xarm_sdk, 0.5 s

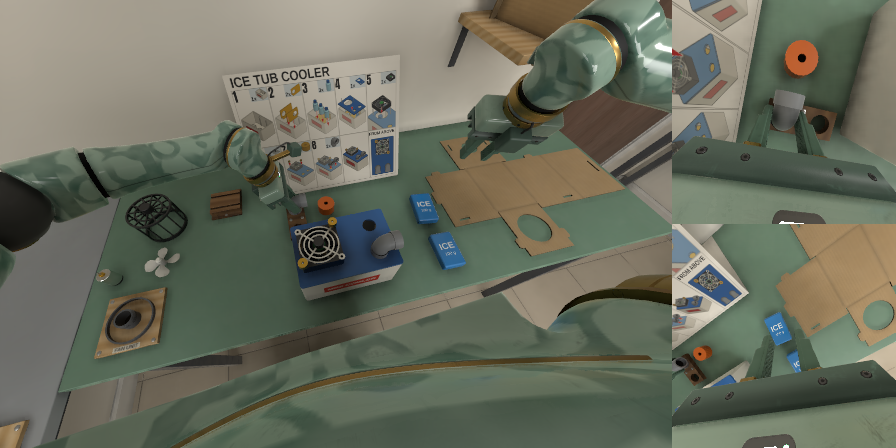R 405 -381 214, 31 -12 -94, -39 -92 -1, 30. L 517 -12 44, -2 -36 -93, -100 3 1, 31. Base. Camera 148 -19 518, 50 -15 -85, -28 -96 0
right.set_servo_cartesian([405.5, -380.7, 214.3, -179.4, -19.5, -23.2])
right.set_gripper_position(231)
left.set_servo_cartesian([516.7, -12.0, 43.7, 179.4, -21.1, -91.7])
left.set_gripper_position(243)
base.move(0.0, 0.0, 0.0)

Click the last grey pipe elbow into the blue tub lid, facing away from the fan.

right.set_servo_cartesian([405.4, -380.9, 214.2, -179.4, -19.5, -23.2])
left.set_servo_cartesian([516.8, -11.9, 57.6, 179.4, -21.1, -91.7])
left.set_gripper_position(3)
base.move(0.1, 0.0, 0.0)
